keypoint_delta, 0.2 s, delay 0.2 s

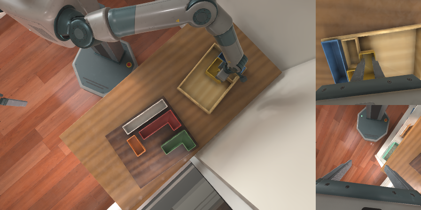R -646 833 104, 0 100 0, 92 0 -40, 128. L 367 1087 265, 0 100 0, -64 0 -77, 27. Base. Camera 1128, 1 100 9, 100 -1 0

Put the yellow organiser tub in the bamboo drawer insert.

R501500500499500500499500500 L500496500509500511492500489 B500500500
